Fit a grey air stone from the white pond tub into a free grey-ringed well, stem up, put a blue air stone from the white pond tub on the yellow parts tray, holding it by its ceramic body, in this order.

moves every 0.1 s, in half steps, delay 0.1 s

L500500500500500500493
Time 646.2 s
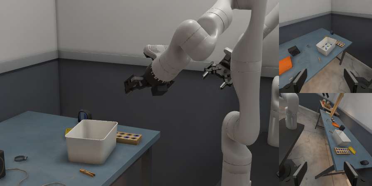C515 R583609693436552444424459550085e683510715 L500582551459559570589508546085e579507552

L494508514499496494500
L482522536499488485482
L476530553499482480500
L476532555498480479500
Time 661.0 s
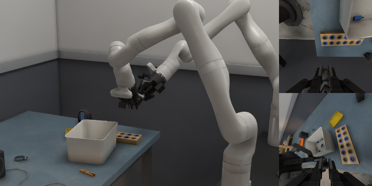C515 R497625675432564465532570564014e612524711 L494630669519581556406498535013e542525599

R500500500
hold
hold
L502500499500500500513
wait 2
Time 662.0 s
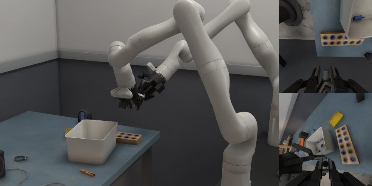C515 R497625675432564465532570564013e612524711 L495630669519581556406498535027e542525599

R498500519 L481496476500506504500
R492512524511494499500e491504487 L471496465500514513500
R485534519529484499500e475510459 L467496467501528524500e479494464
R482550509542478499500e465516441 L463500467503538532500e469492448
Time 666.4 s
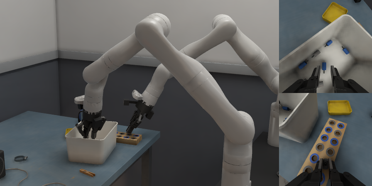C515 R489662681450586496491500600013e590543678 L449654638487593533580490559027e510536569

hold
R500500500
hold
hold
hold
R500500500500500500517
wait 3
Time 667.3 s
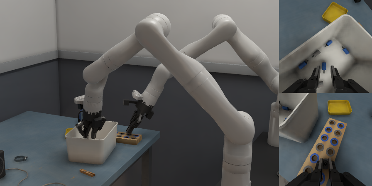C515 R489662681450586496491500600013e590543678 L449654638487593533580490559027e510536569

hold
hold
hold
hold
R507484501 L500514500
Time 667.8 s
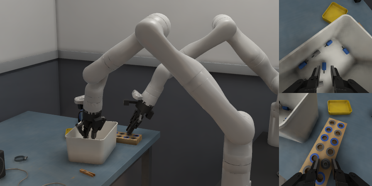C515 R489663681450586496491500600030e590543678 L449654638487593533580490559027e510536569

R517462503 L501528502
R530434507499500503500 L501540502499502498500
R547422512502500504500 L497540504
R560416516502500504500 L498538501
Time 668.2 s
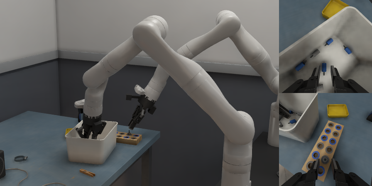C515 R493655682449586495491500600030e596537679 L449660638488594533580490559027e508539570

R567422517500500504500 L502534499
R571432524502502504500 L500522500
R568440523502502504500 L500516500501500502482
R552458514 L500508500
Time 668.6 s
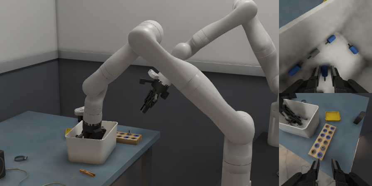C515 R508637686446584497492499600030e614523682 L449667638488594533580490559027e505543571

R533478512 L500502500500500500500
R515494503
R504496503 L500500500
hold
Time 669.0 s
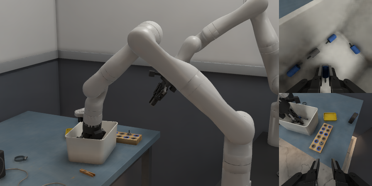C515 R516631689445583497492498600030e623518684 L449668638487594533580490559014e504543571

hold
hold
hold
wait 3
L499474503
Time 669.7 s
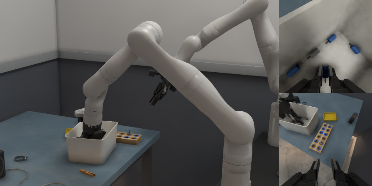C515 R516631689445584497492498600030e623518684 L449668638487594533580490559014e504543571

L498444505499502503500
L489412514499506507500
L489404526500508509500
L480404544500508509500
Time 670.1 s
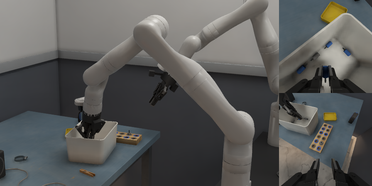C515 R516631689445584497492498600030e623518684 L448654640485593533582493556014e509538571

L472416564498508510500
L464440579498508510500
L459462591499508512500
L455488597499508512500
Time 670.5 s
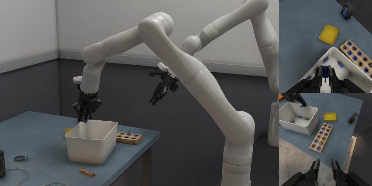C515 R516631689445584497492498600030e623518684 L441637655480592534586500551014e513536577

L455506602499508512500
L455524597499508512500
L456540594499508512500
L460556588500508513500
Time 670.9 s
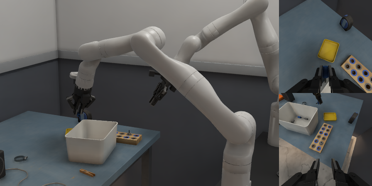C515 R516631689445584497492498600030e623518684 L431640677475591534589507545014e507549594

L464568579500508513500
L469578563502506513500
L477582548501506511500
L487564527
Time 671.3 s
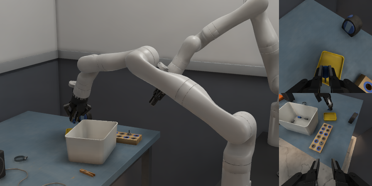C515 R516631689445583497492498600030e623518684 L424655693470589535590515540014e503568608

L494538510500502504500
L496512500
hold
hold
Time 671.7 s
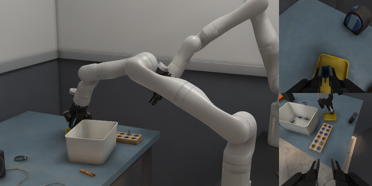C515 R516631689445584497492498600030e623518684 L422662695468588536591517538014e502574612

hold
L500500500
hold
L500506500
L500518500
L502526499500502500500
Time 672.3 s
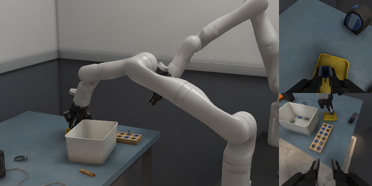C515 R516631689445584497492498600030e623518684 L422663695468588536591517538014e501574612

L503526501501504502500
L500516500
hold
hold
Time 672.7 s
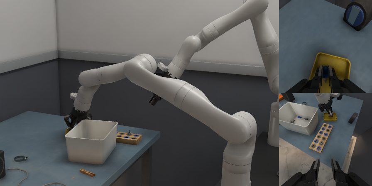C515 R516631689445584497492498600030e623518684 L423668695468587537591518537014e501576612

L500502500
hold
hold
hold
L500504500
hold
hold
L500504500500500500510
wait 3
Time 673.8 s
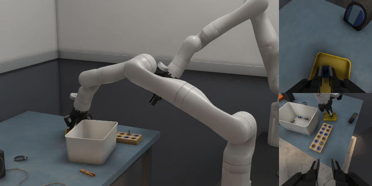C515 R516631689445584497492498600030e623518684 L423668695468587537591518537014e501576612

hold
hold
L504494498
L506476495
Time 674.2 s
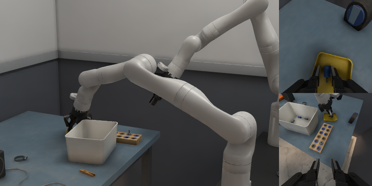C515 R516631689445584497492498600030e623518684 L423668695468587537591518537024e501576611

L508448489503498505500
L509424482507496514500
L515418477509496518500
L522420468507496519500
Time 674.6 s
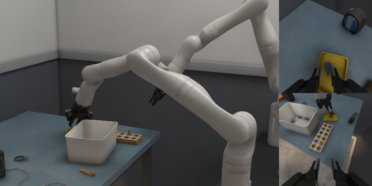C515 R516631689445584497492498600030e623518684 L424658693463585538590521539024e505564608

L523424466506496517500
L519440475505498511500
L511470481502498504500
L504492491
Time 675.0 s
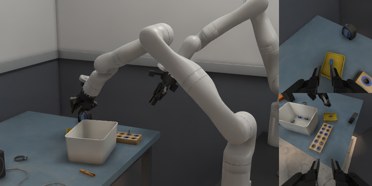C515 R516631689445584497492498600030e623518684 L429642687452577542586530542024e515545601

hold
hold
hold
hold
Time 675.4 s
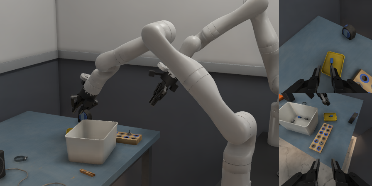C515 R516631689445584497492498600030e623518684 L430640685452577542585530543024e516544601

L500500500
hold
hold
hold
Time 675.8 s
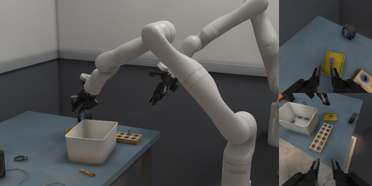C515 R516631689445584497492498600030e623518684 L430641685452577542585530543024e516544601

hold
hold
hold
hold
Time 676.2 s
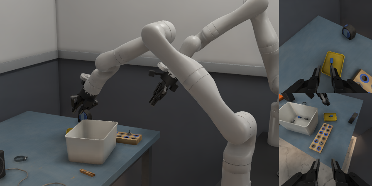C515 R516631689445584497492498600030e623518684 L430641685452577542585530543024e516544601

done
